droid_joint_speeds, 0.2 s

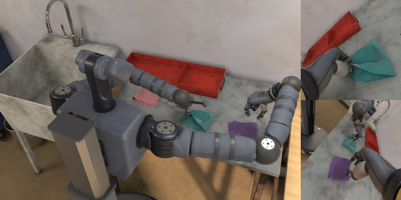R joints 83 75 -73 76 123 -97 -84, 465 -448 152, 0 0 -100, -1 100 0, 15, tips 15 26 124, 15 68 126, 7 44 75, -10 40 66, -22 39 60. L joints 80 -9 -95 89 46 -100 109, 462 -149 33, -1 0 -100, -98 -21 0, 0, tips 15 -41 123, 17 -54 125, 7 -45 63, -10 -43 56, -22 -42 51. Torso joints 607. Base. Camera -539 -555 1141, 62 38 -68, 48 -88 -6

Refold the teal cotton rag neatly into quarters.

[0.00, 0.00, 0.00, 0.00, 0.00, 0.00, 0.00, 0.84, 0.000, 0.000, 0.000, 0.000, 0.000, 0.000, 0.000, 0.000, 0.000, 0.000, 0.000, 0.000, 0.000, 0.000, 0.000, 0.09, 0.04, 0.08, 0.13, 0.04, -0.04, -0.09, 1.00, 0.000, 0.000, 0.000, 0.000, 0.000, 0.000, 0.000, 0.000, 0.000, 0.000, 0.000, 0.000, 0.000, 0.000, 0.000, 0.000, 0.000, 0.000, 0.00]
